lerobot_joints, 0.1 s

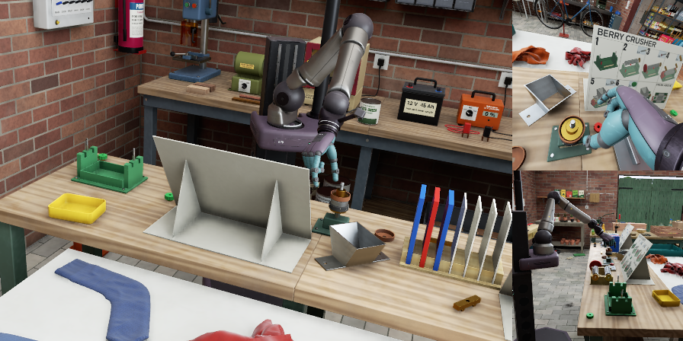R joints -53 39 -60 108 29 14 47, 602 7 153, 32 19 -93, 58 -81 3, 48, tips 15 4 125, 15 91 125, 6 43 74, -10 40 66, -22 39 59. Torso joints 697. Base. Camera 1991 -454 733, -91 17 -37, 15 98 9
{"j1.pos": -53.0, "j2.pos": 38.6, "j3.pos": -60.1, "j4.pos": 108.4, "j5.pos": 28.7, "j6.pos": 13.8, "j7.pos": 46.6, "grip.pos": 50, "thumb_x.pos": 15.3, "thumb_y.pos": 3.7, "thumb_z.pos": 124.8, "index_x.pos": 15.4, "index_y.pos": 90.6, "index_z.pos": 125.5, "middle_x.pos": 6.1, "middle_y.pos": 43.5, "middle_z.pos": 74.5, "ring_x.pos": -10.0, "ring_y.pos": 40.2, "ring_z.pos": 66.2, "little_x.pos": -21.6, "little_y.pos": 38.9, "little_z.pos": 59.4, "t1.pos": 697.4, "forward.pos": 0.0, "left.pos": 0.0, "turn_left.pos": 0.0}

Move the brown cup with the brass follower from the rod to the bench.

{"j1.pos": -62.0, "j2.pos": 44.9, "j3.pos": -66.7, "j4.pos": 108.4, "j5.pos": 33.6, "j6.pos": 15.6, "j7.pos": 58.4, "grip.pos": 51, "thumb_x.pos": 15.3, "thumb_y.pos": 6.0, "thumb_z.pos": 124.9, "index_x.pos": 14.9, "index_y.pos": 87.3, "index_z.pos": 125.5, "middle_x.pos": 6.5, "middle_y.pos": 43.5, "middle_z.pos": 74.5, "ring_x.pos": -10.0, "ring_y.pos": 40.2, "ring_z.pos": 65.6, "little_x.pos": -21.3, "little_y.pos": 38.5, "little_z.pos": 59.4, "t1.pos": 697.4, "forward.pos": 0.2, "left.pos": 0.0, "turn_left.pos": 0.0}
